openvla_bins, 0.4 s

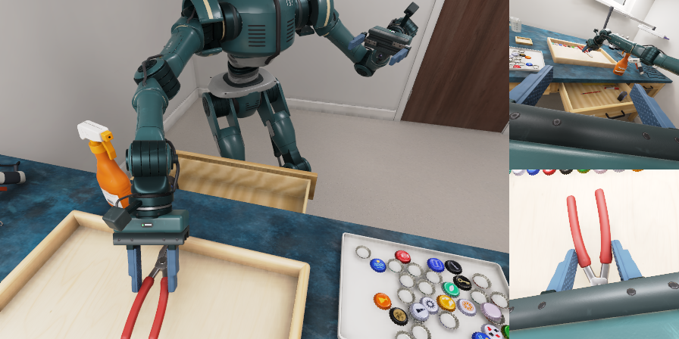R -168 191 485, 1 100 9, -100 1 0, 49. L 314 -313 771, -67 53 -52, -74 -51 43, 110. Camera 643, 0 -76 -64

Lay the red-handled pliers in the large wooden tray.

128 135 134 128 128 128 90 128 128 128 128 128 128 255
